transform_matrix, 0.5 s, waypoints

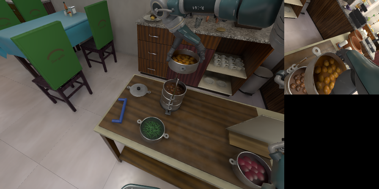R 595 -114 324, -14 -2 -99, 16 -99 0, 96, tips 15 -16 120, 22 116 117, 4 115 121, -13 112 119, -28 108 100. Base. Head 7 49. Camera 133 8 602, 65 8 -75, 12 -99 0
matrix: 0.978 0.160 -0.135 0.595 0.158 -0.987 -0.022 -0.114 -0.137 0.000 -0.991 0.324; gripper: 0.096; thumb: 0.015 -0.016 0.120; index: 0.022 0.116 0.117; middle: 0.004 0.115 0.121; ring: -0.013 0.112 0.119; little: -0.028 0.108 0.100
base: 0.000 0.000 0.000
head: 0.119 0.849

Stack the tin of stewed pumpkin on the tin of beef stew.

matrix: 0.978 0.161 -0.130 0.595 0.161 -0.987 -0.016 -0.113 -0.130 -0.006 -0.991 0.313; thumb: 0.011 0.014 0.124; index: 0.020 0.097 0.123; middle: 0.005 0.096 0.124; ring: -0.011 0.104 0.121
